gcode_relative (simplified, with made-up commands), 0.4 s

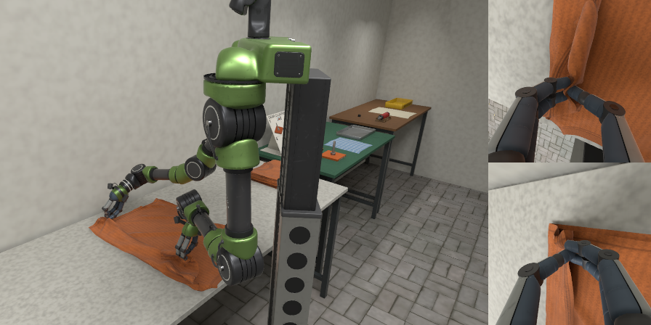R 667 -329 852, 46 23 -86, -38 -83 -42, 0, tips 0 -1 140, 12 1 142, -12 7 144. L 268 -51 867, 26 17 -95, -45 -85 -27, 0, tips 0 5 140, 12 -7 144, -12 -8 143. Base. Camera 36 1041 1670, 2 -93 -36, -100 -4 3

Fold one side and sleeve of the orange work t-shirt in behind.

T1 G91 G1 X-6.2 Y-8.3 Z-10.9 A2.3 B-0.5 C-0.5 S0.0
T2 G91 G1 X-8.2 Y-12.4 Z-14.3 A4.7 B2.2 C-1.9 S0.0
